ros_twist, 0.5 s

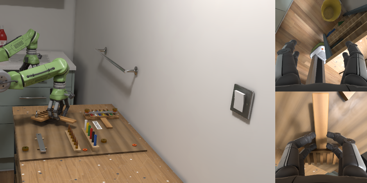R 514 -37 54, 0 0 -100, -75 -67 0, 25, tips 18 -20 145, 18 21 146, -18 21 146, -18 -20 145. L 422 440 125, 0 0 -100, 68 -73 0, 126, tips 18 74 147, 18 -74 147, -18 -74 147, -18 74 147. Base. Camera 226 -1740 701, 37 89 -27, 93 -36 9

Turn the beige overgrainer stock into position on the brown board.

right_twist: {linear: {x: -0.008, y: 0.009, z: 0.001}, angular: {x: 0.01, y: -0.01, z: -0.55}}
right_gripper: {position: 0.010}
right_thumb: {thumb_x: 0.000, thumb_y: 0.000, thumb_z: 0.000}
right_index: {index_x: 0.000, index_y: 0.000, index_z: 0.000}
right_middle: {middle_x: 0.000, middle_y: 0.000, middle_z: 0.000}
right_ring: {ring_x: 0.000, ring_y: 0.000, ring_z: 0.000}
left_twist: {linear: {x: 0.000, y: 0.000, z: 0.000}, angular: {x: 0.00, y: 0.00, z: 0.00}}
left_gripper: {position: 0.126}
left_thumb: {thumb_x: 0.000, thumb_y: 0.000, thumb_z: 0.000}
left_index: {index_x: 0.000, index_y: 0.000, index_z: 0.000}
left_middle: {middle_x: 0.000, middle_y: 0.000, middle_z: 0.000}
left_ring: {ring_x: 0.000, ring_y: 0.000, ring_z: 0.000}
cmd_vel: {linear: {x: 0.000, y: 0.000}, angular: {z: 0.000}}
